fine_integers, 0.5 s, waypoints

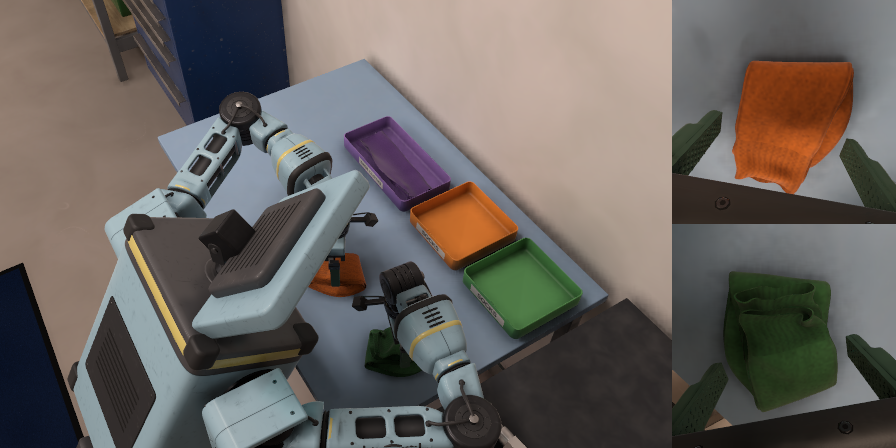R 432 -116 871, 1 0 -100, 35 94 0, 110. L 422 139 870, 0 0 -100, -52 -85 0, 110. Base. Camera -42 -744 2167, 31 58 -76, 87 -50 -3
43207,-11608,87062,5594,30840,-12,10979,42155,13850,86998,-30228,8550,23,10960,0,0,0

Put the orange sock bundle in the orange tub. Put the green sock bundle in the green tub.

42740,-12902,83502,5550,30843,14,8879,41427,12605,83540,-30228,8552,-25,9087,-2,-8,-1
